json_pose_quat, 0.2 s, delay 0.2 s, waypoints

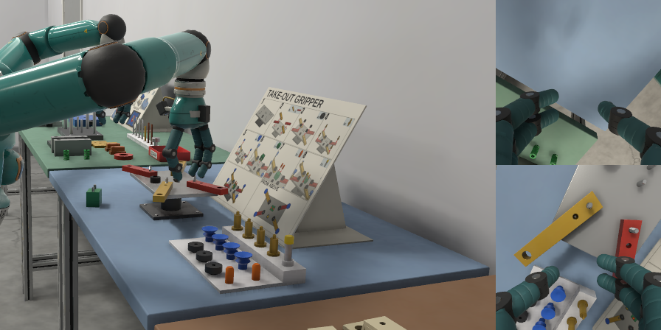R 495 -182 967, 1 1 -100, 78 62 1, 40, tips 0 -29 145, 12 28 147, -12 28 146. L 392 335 1005, 0 0 -100, -78 -63 0, 41, tips 0 30 145, 12 -29 146, -12 -29 146. Base. Camera 250 -1367 1217, 29 94 -19, 96 -29 5
{"right": {"position": [0.495, -0.182, 0.967], "rotation": [0.000, -0.436, -0.900, -0.007], "gripper": 0.040, "thumb": [0.000, -0.029, 0.145], "index": [0.012, 0.028, 0.147], "middle": [-0.012, 0.028, 0.146]}, "left": {"position": [0.392, 0.335, 1.005], "rotation": [0.000, 0.902, -0.432, -0.002], "gripper": 0.041, "thumb": [0.000, 0.030, 0.145], "index": [0.012, -0.029, 0.146], "middle": [-0.012, -0.029, 0.146]}, "base": [0.000, 0.000, 0.000]}

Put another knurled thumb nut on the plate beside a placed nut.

{"right": {"position": [0.492, -0.228, 0.960], "rotation": [-0.001, -0.184, -0.983, -0.006], "gripper": 0.039, "thumb": [0.000, -0.028, 0.146], "index": [0.012, 0.027, 0.146]}, "left": {"position": [0.392, 0.334, 1.005], "thumb": [0.000, 0.029, 0.146], "middle": [-0.012, -0.028, 0.147]}}
